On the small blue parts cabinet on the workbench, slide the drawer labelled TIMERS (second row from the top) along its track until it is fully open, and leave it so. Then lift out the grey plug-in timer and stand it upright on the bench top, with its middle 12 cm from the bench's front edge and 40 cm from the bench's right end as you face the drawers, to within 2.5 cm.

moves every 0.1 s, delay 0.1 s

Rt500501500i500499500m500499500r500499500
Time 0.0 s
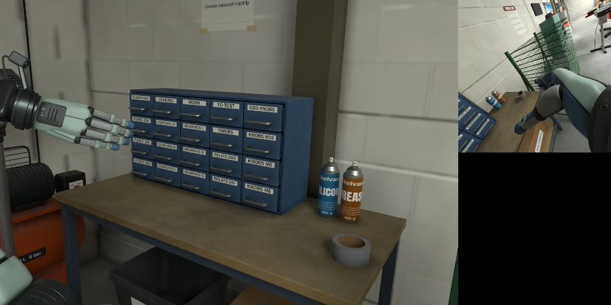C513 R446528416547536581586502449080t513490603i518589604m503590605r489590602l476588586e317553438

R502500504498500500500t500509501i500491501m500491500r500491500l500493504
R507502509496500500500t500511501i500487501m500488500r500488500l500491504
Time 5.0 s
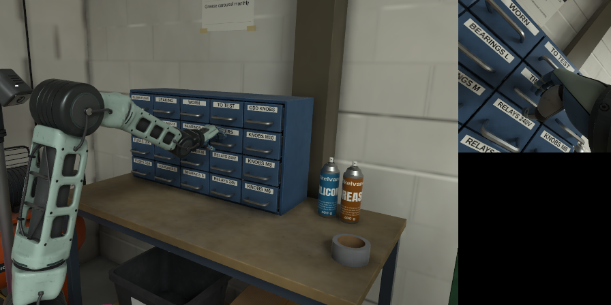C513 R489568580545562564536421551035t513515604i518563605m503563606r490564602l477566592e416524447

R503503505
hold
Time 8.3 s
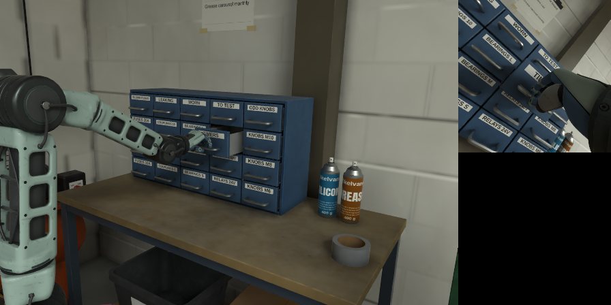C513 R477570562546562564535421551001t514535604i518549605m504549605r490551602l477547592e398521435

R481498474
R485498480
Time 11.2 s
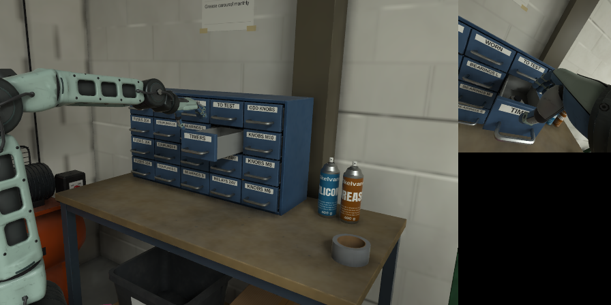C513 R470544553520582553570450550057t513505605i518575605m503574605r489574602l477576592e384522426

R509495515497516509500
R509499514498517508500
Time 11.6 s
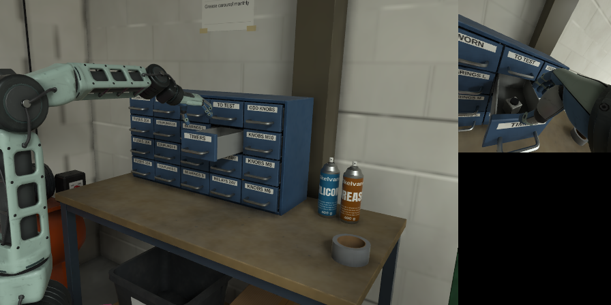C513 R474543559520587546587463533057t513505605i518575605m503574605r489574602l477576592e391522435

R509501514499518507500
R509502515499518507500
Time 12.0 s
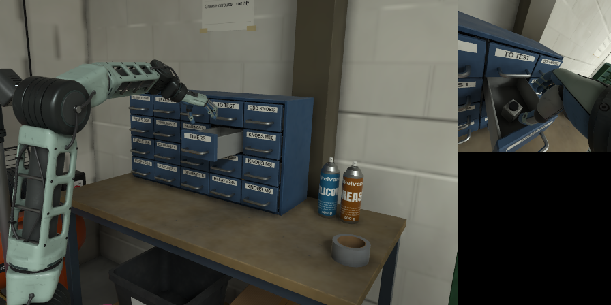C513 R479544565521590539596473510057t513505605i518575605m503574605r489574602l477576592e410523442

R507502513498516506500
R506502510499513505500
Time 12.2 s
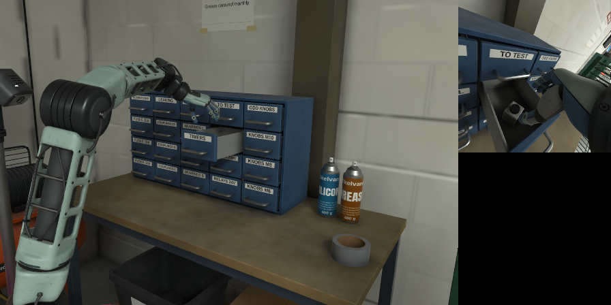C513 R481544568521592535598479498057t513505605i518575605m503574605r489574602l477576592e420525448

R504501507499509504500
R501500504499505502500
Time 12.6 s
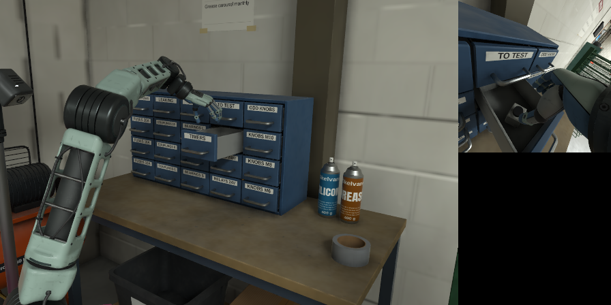C513 R482545571520593531598483487057t513505605i518575605m503574605r489574602l477576592e427529457

hold
R500504500
R500509501
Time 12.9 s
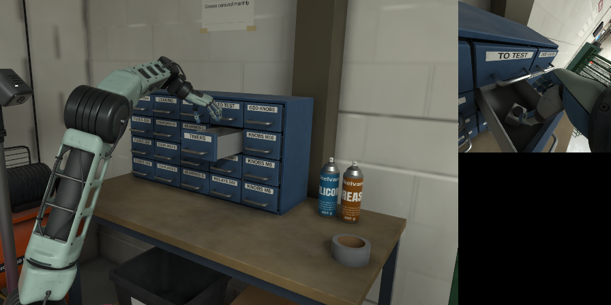C513 R482545571520593531598483487057t513505605i518575605m503574605r489574602l477576592e428529457

R500517504500501500500
R501525506
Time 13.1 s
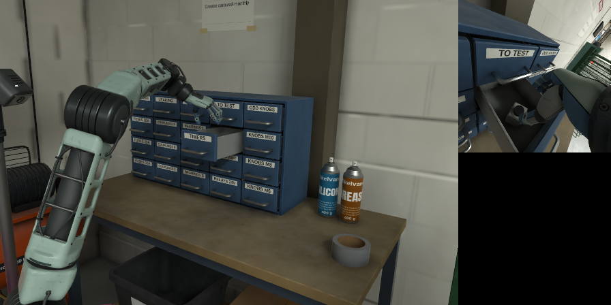C513 R483547572520593531598483487057t513505605i518575605m503574605r489574602l477576592e428529457

R502531506
R502530506
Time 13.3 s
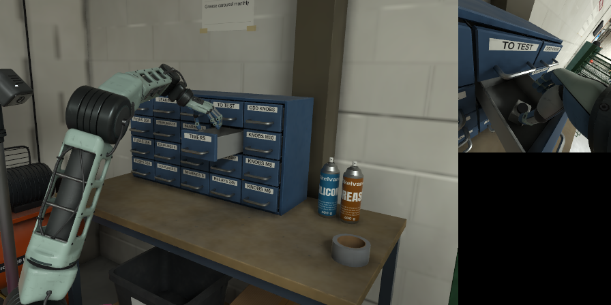C513 R483553573520593530598483486057t513505605i518575605m503574605r489574602l477576592e428529458

R502526505
R502521504
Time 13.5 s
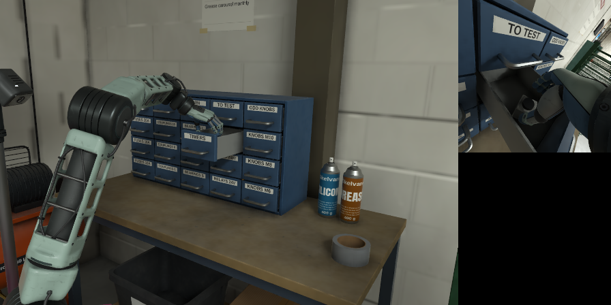C513 R484560574520593530598483486057t513505605i518575605m503574605r489574602l477576592e429530459

R501514502500501500500
R500507501
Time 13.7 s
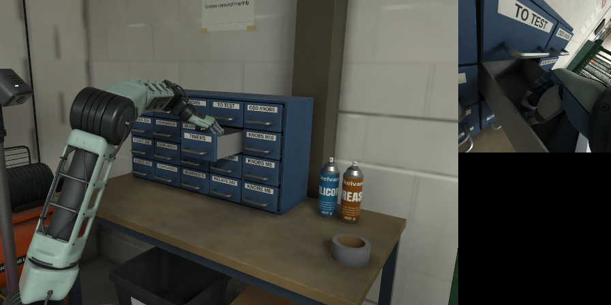C513 R484565575520593530598483486057t513505605i518575605m503574605r489574602l477576592e430530459

R499502500
hold
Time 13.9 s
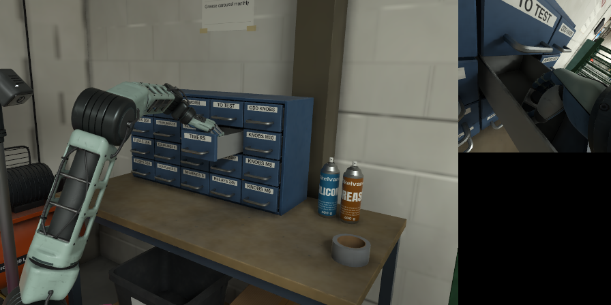C513 R485567576521593530597483485057t513505605i518575605m503574605r489574602l477576592e430530460

hold
hold
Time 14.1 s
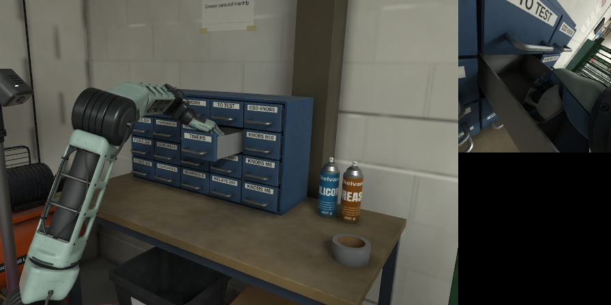C513 R484567576521593530597483485057t513505605i518575605m503574605r489574602l477576592e431530460

Rt500508500i500490501m500492501r500492500l500492500
Rt500511500i500486501m500488501r500488500l500488500
Rt500511500i500487500m500488500r500488500l500489500
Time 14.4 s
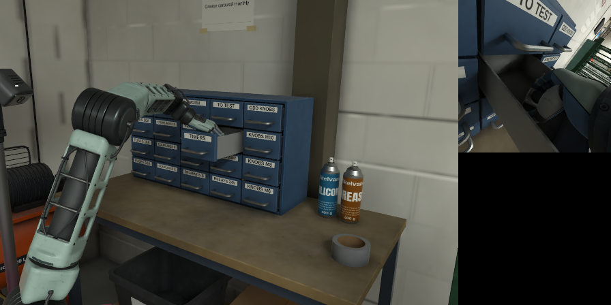C513 R484567576521593530597483485050t513508605i518570605m503571605r489571602l477571592e431530460

Rt500509500i500495500m500494500r500495500l500497500
Rt500502499i500497499m500499499r500494500l500495500
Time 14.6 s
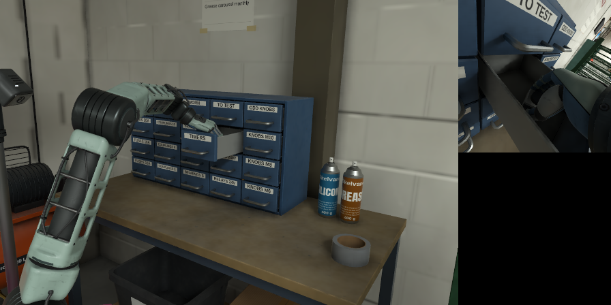C513 R484567576521593530597483485038t513513605i518563606m503563606r489563603l477564592e431530460

Rt501513498i500492499m500497499r500498499
Rt501523494i499486497m500494498r500496499
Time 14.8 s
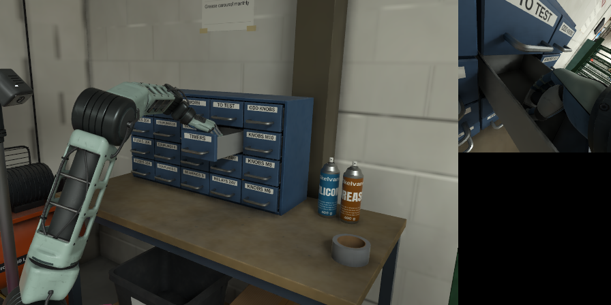C513 R484567576521593530597483485038t513512605i518563605m503563605r489562603l477562592e431530460

Rt502527493i499486497m500493498r501496499l500498500
Rt501528492i499484496m501492498r501497499l500498500
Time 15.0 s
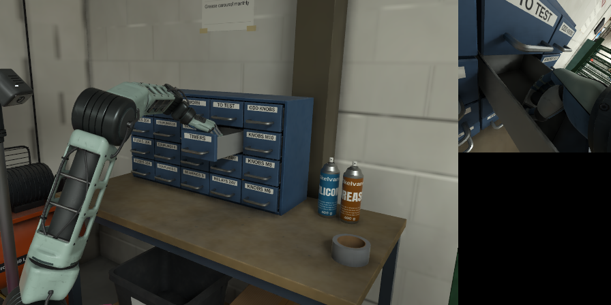C513 R484567576521593530597483485035t513514604i517562605m503562605r489562602l477560592e431530460

Ri500483496m501491498l500497500
hold
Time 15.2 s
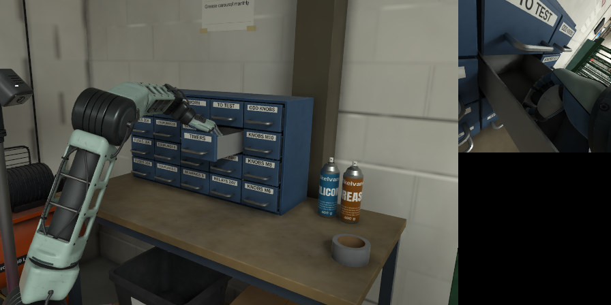C513 R484567576521593530597483485035t513515604i517562605m503562605r490562602l477559592e431530460

hold
hold
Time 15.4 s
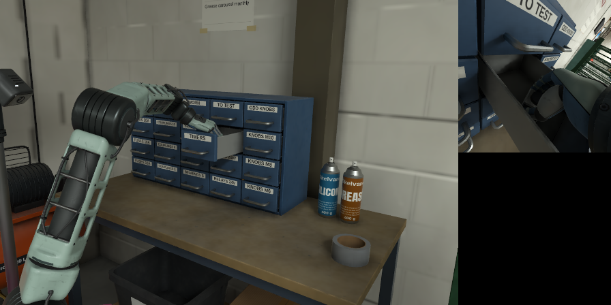C513 R484567576521593530597483485035t513514604i518562605m504562605r490562602l477557592e431530460

R498494499
R498488497
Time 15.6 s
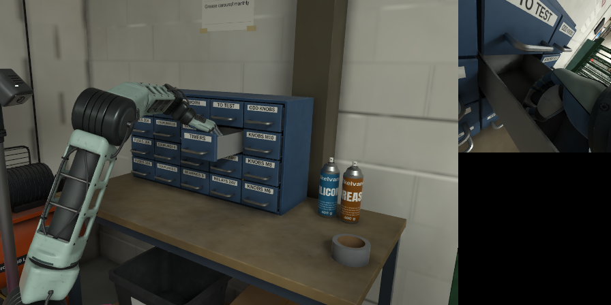C513 R484567576521593530597483485035t513514605i518562605m504562605r490562602l477557592e431530460

R496478495
R495469494
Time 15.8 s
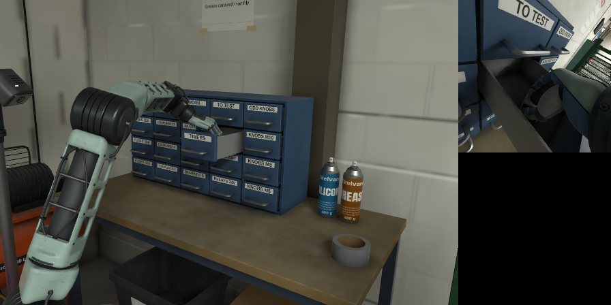C513 R484564575521593530597483485035t513514605i518562605m504562605r490562602l477557592e430530460

R496460492t500526493i499485496m500492498r500498500
R499457488
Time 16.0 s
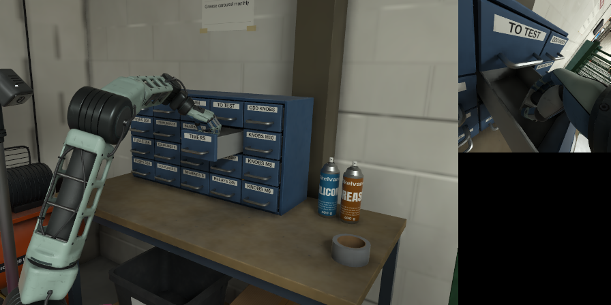C513 R483556574521593530597483485035t513514605i518562605m504562605r490562602l477557592e429530459

R507463477500501500500
R516470466500503500500t501524494i500485497
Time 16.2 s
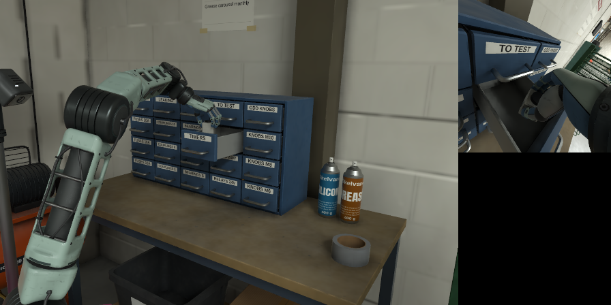C513 R484547571521593530597483485035t513514605i517562605m503562605r490563602l477557592e427529458

R522477459500504500500
R524481454500504500500
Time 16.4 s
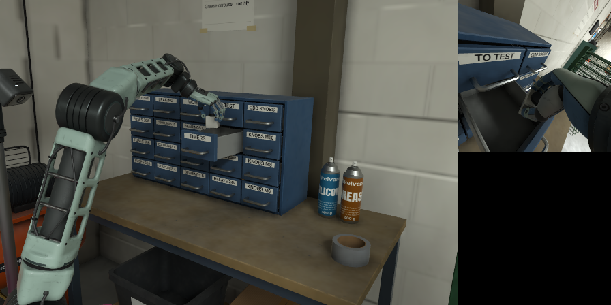C513 R488542563521593530597483483035t513514605i517562606m503562605r490563602l477557592e425527454

R522490453500504500500t500523494i500486497m500493498
R520499453500505500500
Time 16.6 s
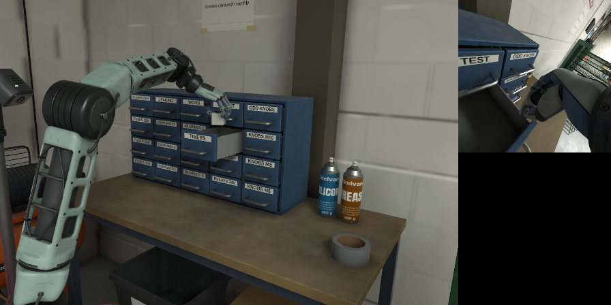C513 R494539553522593529597483480035t513514605i518562606m503562605r490563602l477557592e421525449

R517510452500507500500t500521495i500487497
R513520454500509500500
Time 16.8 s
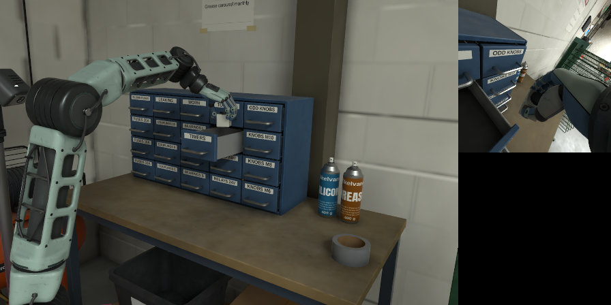C513 R498539542523593528596484476035t512514604i518562606m503562605r490563602l477557592e416524444

R511527456500509500500
R510532462500508500500t501522495i499487497
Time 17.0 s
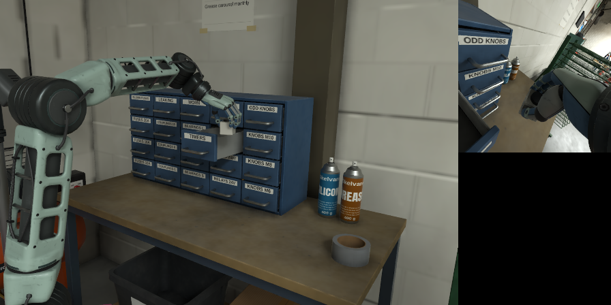C513 R501545533525593527594484469035t512514605i518562606m503562605r490563602l477557592e409522440

R508540472500507500500t501524494
R507549482499505500500t501525494i499486497m500492498
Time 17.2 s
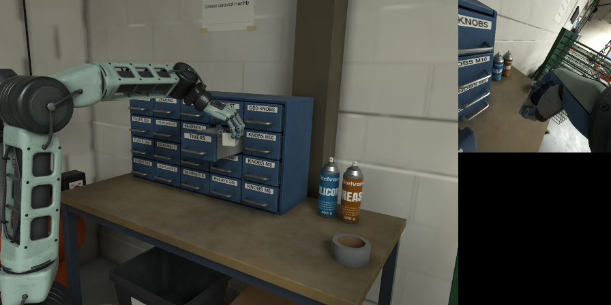C513 R503553525526593526592484464035t512514605i518562606m503562605r490563602l477557592e403522438

R506552489499504499500t502526493i499485496
R505554492500504500500t502527493r500497499
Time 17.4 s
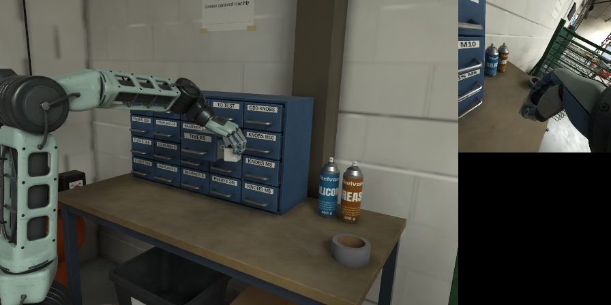C513 R505564522527593524591484461035t512514605i518562606m503562605r490563602l477557592e402522437

R504553493500503500500t502526493
R505554492500503500500
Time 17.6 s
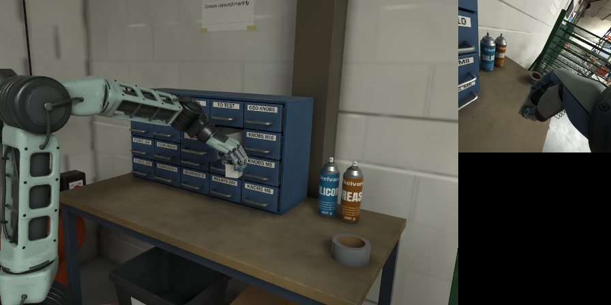C513 R506576520528593524590484459035t513514605i517561606m503562605r489562602l477557592e403522437

R505554492500503500500
R505553492500503500500
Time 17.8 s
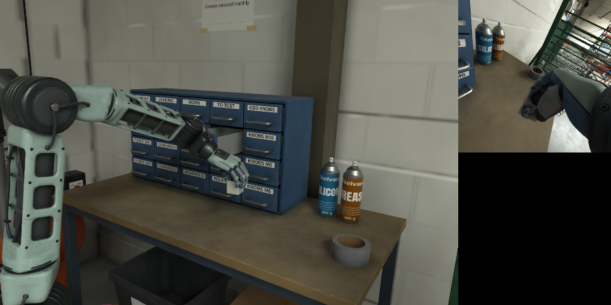C513 R507588518528593523589484456035t513514605i517561605m503562605r489562602l477557592e406522438

R504552493500503499500
R502547495500502499500e528504504
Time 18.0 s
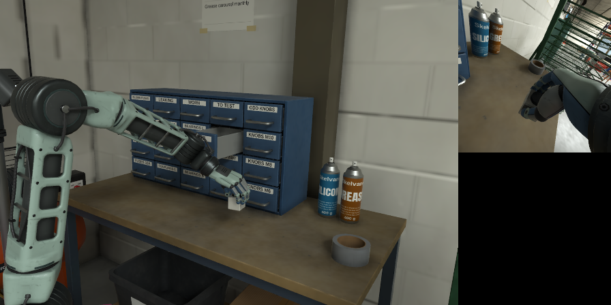C513 R509600516529593522588484454035t513514605i517561605m503562605r489562602l477557592e410522439

R501540497500501500500e527505504
R501532498
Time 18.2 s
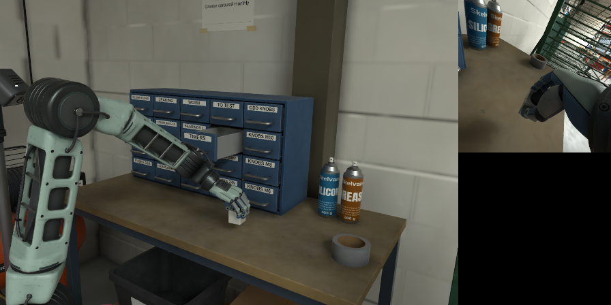C513 R509610516530593522587483453035t513514605i517561605m503562605r489562602l477557592e416523440

R499524501
R499516500
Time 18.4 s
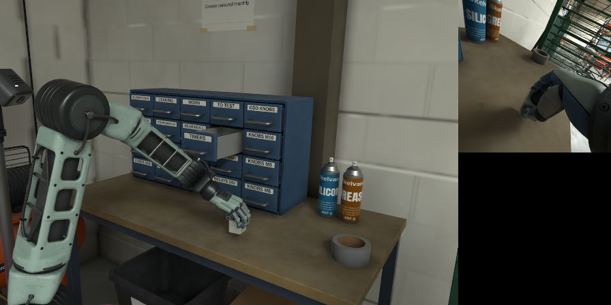C513 R509617516529593522587484453035t513514605i517561605m503562605r489562602l477557592e421524441

R499509500
R499505500
